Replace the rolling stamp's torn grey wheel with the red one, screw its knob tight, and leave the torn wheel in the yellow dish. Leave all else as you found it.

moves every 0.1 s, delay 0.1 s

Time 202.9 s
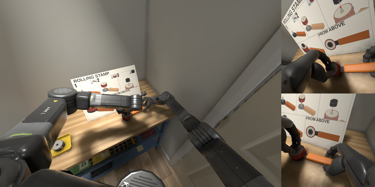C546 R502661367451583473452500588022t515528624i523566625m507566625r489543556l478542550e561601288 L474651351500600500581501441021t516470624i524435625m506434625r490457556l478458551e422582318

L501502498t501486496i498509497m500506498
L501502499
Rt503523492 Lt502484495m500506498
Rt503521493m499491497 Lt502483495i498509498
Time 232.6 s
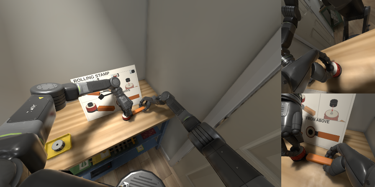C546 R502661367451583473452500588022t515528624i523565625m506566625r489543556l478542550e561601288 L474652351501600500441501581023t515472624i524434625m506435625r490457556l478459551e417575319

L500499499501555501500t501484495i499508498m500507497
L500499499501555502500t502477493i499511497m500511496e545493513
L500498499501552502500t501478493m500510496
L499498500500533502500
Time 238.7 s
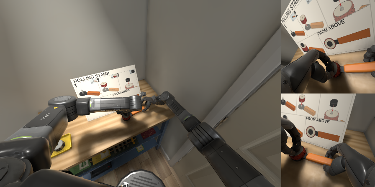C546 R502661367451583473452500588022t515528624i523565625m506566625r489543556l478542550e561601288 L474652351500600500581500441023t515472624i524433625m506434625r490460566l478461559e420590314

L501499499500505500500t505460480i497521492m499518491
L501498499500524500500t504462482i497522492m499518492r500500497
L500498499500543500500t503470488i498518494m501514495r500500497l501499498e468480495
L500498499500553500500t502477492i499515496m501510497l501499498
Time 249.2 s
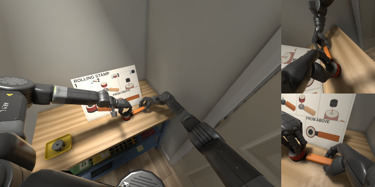C546 R502661367451583473452500588022t514528624i523565625m506566625r489543556l478542550e561601288 L474653351500600500411500454021t515472624i524435625m506435625r490458556l478459551e397560310

L501498499500519500500t500482495i499508498
L501498498500520500500e497522494
L501499498500522500500t500483495e500526495
L500499499500532501500e507528499
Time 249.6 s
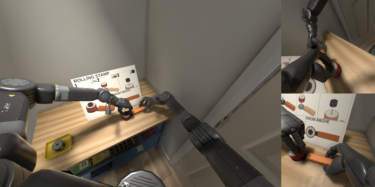C546 R503661367451583473452500588022t514528624i523565625m506566625r489543556l478542550e561601288 L474653351500600500403500477021t515472624i524435625m505435625r490457556l478459551e396565309

L501499499500543501500t499485495i498507498
L501498498500550500500t499484495
L501498498500553500500
L501499499500554500500t500481494i499509498m501510496e545505523
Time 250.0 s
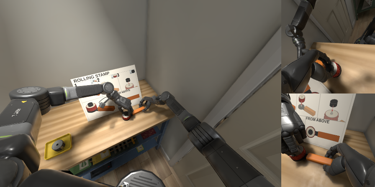C546 R502661367451583473452500588022t514528624i523565625m506566625r489543556l478542550e561601288 L474653351500600500405500532022t515472624i524435625m505435625r490457556l478459551e403574311

L501499499500555500500t500478493i499511497m500511495
L500498499501555501500t499477492
L500499498501555501500t497478493e549497517
L500499498501556502500t494480493i499510497m501508497e546491514
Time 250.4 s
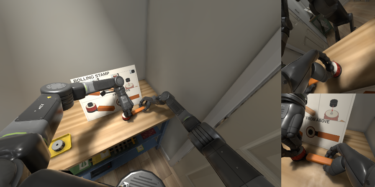C546 R502661367451583473452500588022t515528624i523565625m506566625r489543556l478542550e561601288 L474653351501600500463500593020t520471624i524435625m505437625r490457556l478459551e426576321

L500498498501554502500t491480493m501507497
L499498498500538502500t490481494m501505498
Lt488485495i499507498m501500499
L498499499500505501500t487486496i499509498m501499500
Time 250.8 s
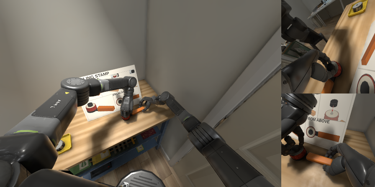C546 R502661367450583473452500588023t515528624i523565625m506566625r489543556l478542550e560601288 L474653351501600499524500597020t522472624i524434625m505441624r490457556l478459551e436574324

Lt488487496i499508498
Lt488485495i499509498m501502499
Rt501519494i499492498m500493498 Lt490486496i499508498
Rt500508498i500496499m500497499 Lt496494498i500503499m500501499
Rt500499500i500501500m500501500 Lt501500500i500499500m500499500
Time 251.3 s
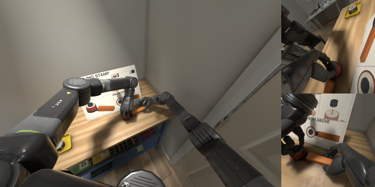C546 R502661367451583473452500588023t515528624i523565625m506566625r489543556l478542550e561601288 L474653351501600499525501597021t521472624i524434626m506439624r490457556l478459551e436574324

Rt500499500 Lt500501500
Rt500499500i500502500m500502500 Lt500501500i500498500m500498500
Rt500499500i500502500m500503500 Lt499502500i500497500m500497500
Rt499496500i500505500m500506501 Lt499504500i500495500m500494500
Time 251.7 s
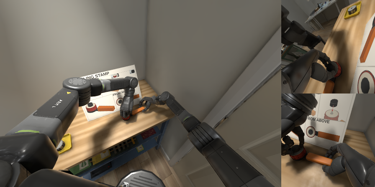C546 R502661367451583473452500588027t516525625i524567625m506566624r489543556l478542550e561601288 L474653351500600499525501597025t522475625i524433626m505437624r490457556l478459551e436574324

Rt499489499i500510500m500513501r500499502l500499503 Lt496510500i500491500m500487501r500502503l500501504
Rt499491500m500515501r500498506l501497504 Lt495509500i500491500m501487501r500502507l500501503
Rt500495500m500514501r500498504l501498506 Lr500501504l501502506
Rm499510500r500498506l500499503 Lt497502500r500500502
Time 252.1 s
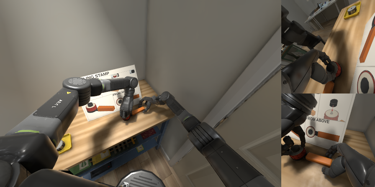C546 R502661367451583473452500588046t515516624i524576625m507578625r490542559l478540554e561601288 L474653351500600499526501597045t518484625i524423626m506424625r490459561l478460554e436574324

Rr500499505l500500502 Lr500500502l500500503
Rm499503501r500499505l500500502 Ll500500502
Rm500501501r500500502 Lt499500500l500500502
Rm500499501r500500501l501500502 L500498499r500500502
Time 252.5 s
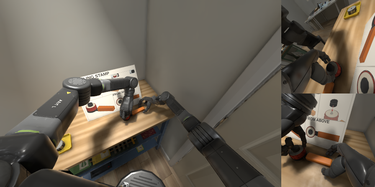C546 R502661367451583473452500588049t515516625i524577625m506584625r490540565l478539557e561601288 L474653351500600500526500597048t516485625i524422626m506422625r490459563l478460558e436574324

R501496499m500499501l501500502 L500492499
R500490499m500498501 L500484499r500500502e495489501
R500480499m500496500e513495502 L501473498501494500500e490483502
R500472498m500495500e518493502 L501464498501486500500r500501501
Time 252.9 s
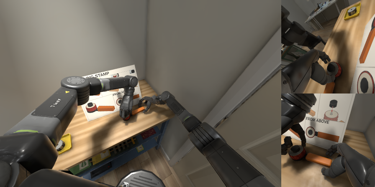C546 R502658367451583473452500588048t515516625i524577625m506582626r490540566l479539559e564601288 L474649351500600500525500597048t515485625i524422626m506422625r490459565l478461559e433570324

R501466498 L501463499500477500500
R501462498 L500469499499471500500
R501464498 L500475499499468500500
R500469499 L500477499500469500500
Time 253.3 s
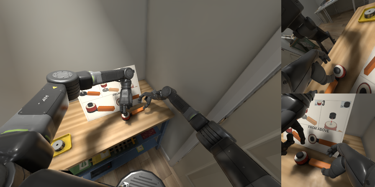C546 R502647367451583473452500588046t515516625i524577625m506578626r490540566l479539559e570599288 L474637351500600500496500600048t515485625i524422626m506422625r491460566l479461559e426566324

R500480499 L501484498500480500500
L501492498500492500500
hold
hold
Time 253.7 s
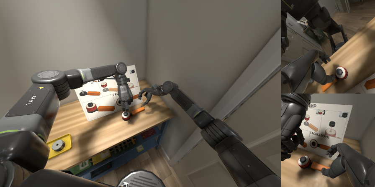C546 R502639367451583473452500588046t515516625i524577625m506577626r490540566l479539559e573596289 L474630351500600500467500594048t515485625i524422626m506422625r491460566l479461559e419564322

hold
hold
hold
hold
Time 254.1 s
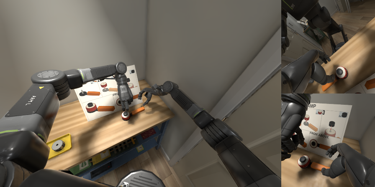C546 R502639367451583473452500588046t515516625i524577625m506577626r490540566l479539559e573596289 L474630351500600500467500594048t515485625i524422626m506422625r491460566l479461559e419564321

hold
hold
hold
hold
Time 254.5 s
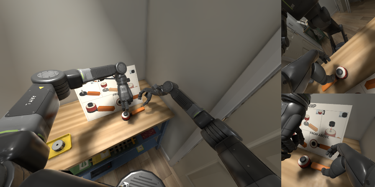C546 R502639367451583473452500588046t515516625i524577625m506577626r490540566l479539559e573596289 L474630351500600500467500594048t515485625i524422626m506422625r491460566l479461559e419564321

hold
hold
hold
hold
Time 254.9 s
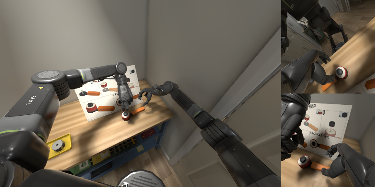C546 R502639367451583473452500588046t515516625i524577625m506577626r490540566l479539559e573596289 L474630351500600500467500594048t515485625i524422626m506422625r491460566l479461559e419564321

done
